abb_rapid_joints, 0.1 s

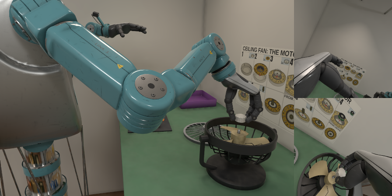R joints 33 51 -21 102 26 -90 59, 510 -440 187, 0 0 -100, 76 -65 0, 24, tips 15 27 124, 24 66 125, 6 66 125. L joints 29 30 -8 130 62 -57 66, 460 97 431, 10 -96 -26, -98 -5 -19, 96, tips 15 12 123, 21 -106 124, 4 -106 125. Torso joints 388. Base. Camera -30 -788 431, 51 81 -30, 84 -54 -2
T_ROB_R: MoveAbsJ [33.0,51.1,-21.0,101.8,25.7,-90.2,58.6], vmax, fine, tool0;
T_ROB_R: g_MoveTo 23.9;
T_ROB_R: Set_thumb [15.1,27.3,124.0];
T_ROB_R: Set_index [23.6,66.0,124.8];
T_ROB_R: Set_middle [6.4,66.4,125.4];
T_ROB_L: MoveAbsJ [29.2,29.6,-7.6,129.6,62.2,-57.1,66.1], vmax, fine, tool0;
T_ROB_L: g_MoveTo 96.0;
T_ROB_L: Set_thumb [15.1,11.9,123.1];
T_ROB_L: Set_index [21.2,-105.6,124.3];
T_ROB_L: Set_middle [4.1,-106.1,125.3];
Set_torso [388.2];
Set_base [0.0,0.0,0.0];

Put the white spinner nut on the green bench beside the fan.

T_ROB_R: MoveAbsJ [37.2,47.3,-24.3,99.8,19.7,-99.7,69.6], vmax, fine, tool0;
T_ROB_R: g_MoveTo 9.2;
T_ROB_R: Set_thumb [16.0,44.7,119.0];
T_ROB_R: Set_index [22.7,59.7,123.0];
T_ROB_R: Set_middle [6.4,55.4,121.3];
T_ROB_L: MoveAbsJ [29.4,29.6,-7.5,129.7,62.1,-57.3,66.3], vmax, fine, tool0;
Set_torso [387.3];
